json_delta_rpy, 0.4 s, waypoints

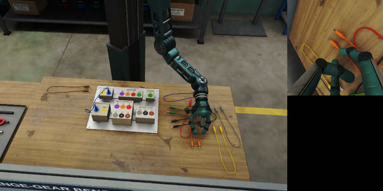R 503 -203 886, 38 -52 -76, -46 61 -64, 30, tips 0 30 106, 17 10 152, -18 10 152. Base. Camera 621 -827 1866, -38 51 -77, 80 60 0

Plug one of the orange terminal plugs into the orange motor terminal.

{"arm": {"position": {"x": 0.6, "y": -3.7, "z": -2.3}, "rotation": {"roll": 0.1, "pitch": -0.1, "yaw": -0.3}, "thumb": {"thumb_x": 0.0, "thumb_y": -0.2, "thumb_z": -0.6}, "index": {"index_x": -0.1, "index_y": 0.1, "index_z": 0.0}, "middle": {"middle_x": 0.2, "middle_y": 0.1, "middle_z": 0.0}}, "base": {"forward": -0.1, "left": 0.0, "turn_left": 0.0}}
